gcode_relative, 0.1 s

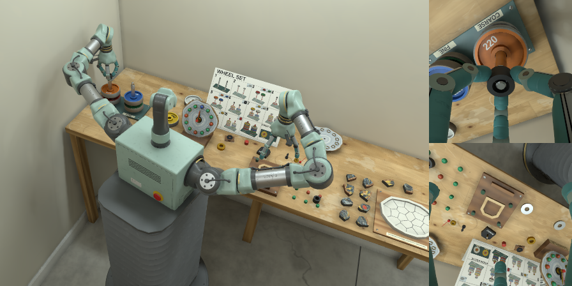R 355 -325 313, 0 0 -100, -17 99 0, 142, tips 0 -82 147, 71 41 147, -71 41 147. L 417 644 184, 0 0 -100, -20 98 0, 26, tips 0 21 146, 18 -10 145, -19 -10 146. Base. Camera -772 -624 1409, 64 33 -70, 54 -84 10

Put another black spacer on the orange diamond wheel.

T2 G91 G1 X0.4 Y0.2 Z-8.0 A0.0 B0.0 C0.0 S11.2
